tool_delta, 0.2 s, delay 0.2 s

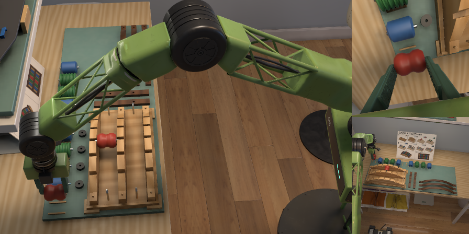R -333 1121 758, 0 100 0, 100 0 10, 57. Base. Camera 2001, 1 73 68, 100 -1 0

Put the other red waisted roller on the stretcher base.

R540555439500500500490 B500500500
